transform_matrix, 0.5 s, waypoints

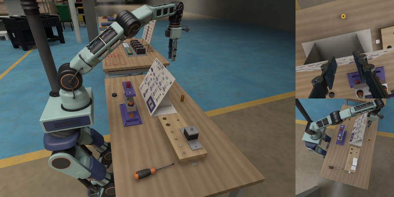R 626 216 355, 0 0 -100, 3 -100 0, 40. Base. Camera 191 -777 699, 22 82 -53, 96 -26 0
matrix: 1.000 0.025 -0.003 0.626 0.025 -1.000 0.004 0.216 -0.003 -0.004 -1.000 0.355; gripper: 0.040
base: 0.000 0.000 0.000

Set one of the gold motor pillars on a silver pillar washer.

matrix: 0.818 0.571 0.069 0.682 0.572 -0.820 0.000 0.201 0.056 0.039 -0.998 0.258
